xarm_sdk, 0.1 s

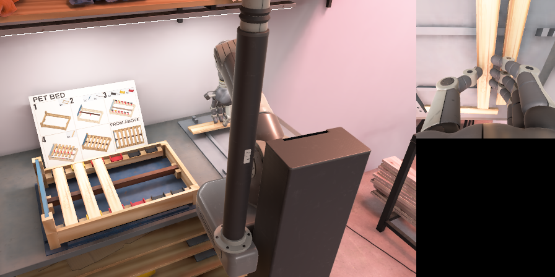R 752 -175 73, -1 0 -100, 100 5 -1, 15, tips 0 -19 176, 30 19 178, 0 19 178, -30 19 178. Base. Camera -590 444 919, 78 -32 -54, -36 -93 3
arm.set_servo_cartesian([752.3, -175.0, 73.4, -179.5, 0.1, 92.9])
arm.set_gripper_position(82)
arm.move_thumb(0.0, -18.6, 175.5)
arm.move_index(30.3, 19.3, 177.7)
arm.move_middle(0.0, 19.4, 177.7)
arm.move_ring(-30.3, 19.5, 177.7)
base.move(0.0, 0.0, 0.0)

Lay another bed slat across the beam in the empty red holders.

arm.set_servo_cartesian([726.7, -140.4, 88.2, -179.1, -0.1, 86.4])
arm.set_gripper_position(0)
arm.move_thumb(0.0, -9.6, 171.8)
arm.move_index(30.3, 14.4, 176.2)
arm.move_middle(0.0, 16.2, 176.1)
arm.move_ring(-30.3, 15.2, 176.2)
base.move(0.1, 0.0, 0.0)
